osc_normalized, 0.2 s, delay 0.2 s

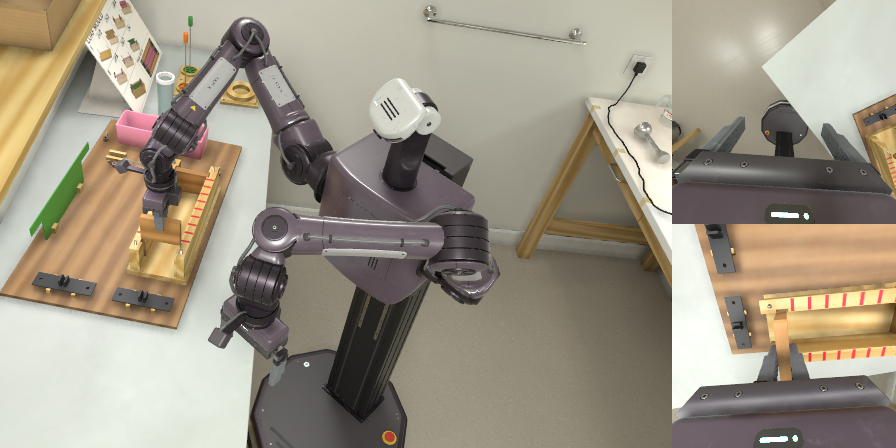R 338 -423 178, 0 0 -100, -82 -58 0, 15. L 510 52 328, 0 0 -100, 0 -100 0, 110. Base. Camera 990 458 1280, -61 -38 -69, -65 74 17

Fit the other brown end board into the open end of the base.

[0.002, -0.002, -0.090, 0.000, 0.000, 0.000, 1.00, 0.000, 0.000, 0.000, 0.000, 0.000, 0.000, -1.00, 0.000, 0.000, 0.000]
